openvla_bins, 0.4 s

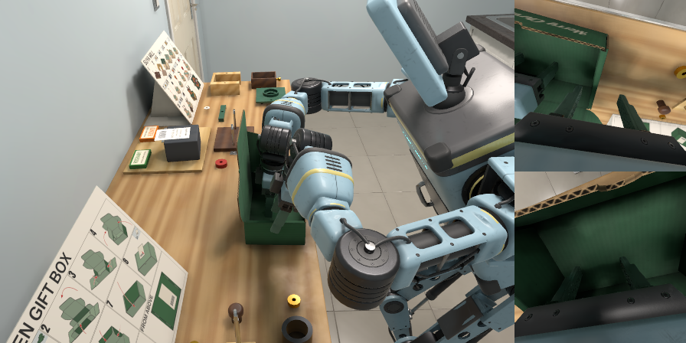R 35 92 1144, -6 83 56, -9 56 -83, 70. L 45 110 968, -33 78 54, -5 55 -83, 64. Base. Camera 729, -4 -83 -56

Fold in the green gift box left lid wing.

128 128 128 128 128 128 161 109 142 68 125 152 92 149 128 128 128
